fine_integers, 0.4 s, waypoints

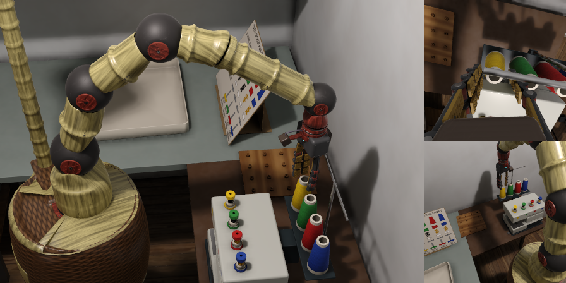R 585 -286 310, 0 1 -100, -13 -99 -1, 49. Base. Camera -168 -1185 1521, 33 65 -69, 89 -46 0
58506,-28593,30977,-31230,1978,74,4945,0,0,0

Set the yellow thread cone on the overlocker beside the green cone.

54874,-27259,35318,-31227,1977,87,4947,9,2,0
